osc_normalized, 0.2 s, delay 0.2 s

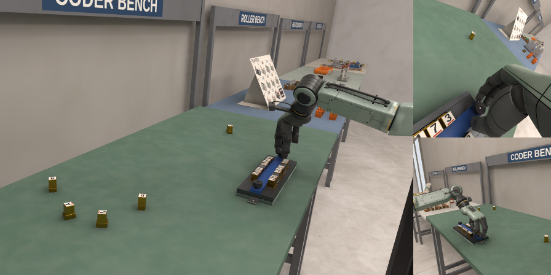R 165 -439 912, 0 1 -100, -60 -80 -1, 32, tips 20 30 148, 30 81 150, 8 81 149, -14 48 80. Base. Camera 1103 350 1323, -59 -75 -31, -80 59 9

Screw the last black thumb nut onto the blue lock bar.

[-0.005, 0.000, -0.002, 0.000, 0.001, 0.325, 0.45, 0.000, 0.000, 0.000, 0.000, 0.000, 0.000, 0.000, 0.000, 0.000, 0.000, 0.000, 0.000, 0.000, 0.000, 0.000]
